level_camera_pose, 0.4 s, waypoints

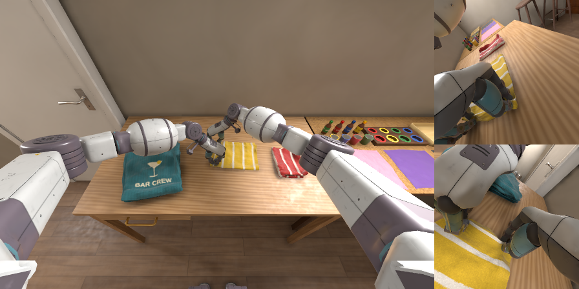R -9 725 649, 0 100 0, -100 0 5, 0, tips 21 48 153, 32 66 154, 6 65 154. L -7 725 511, -1 100 0, -100 -1 -1, 0, tips 21 -40 153, 30 -59 154, 5 -58 152. Base. Head 0 49. Camera 1546, 0 75 66, 100 0 0
R498681412500600500400500505000t500500500i500500500m500500500 L498681378499600500400499499000t500500500i500500500m500500500 B500500500 E500500

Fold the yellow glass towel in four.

R498679412500600500400500505000t504529487i497481491m501490494 L499679378500600500400500499000t503469489i499518492m502507497
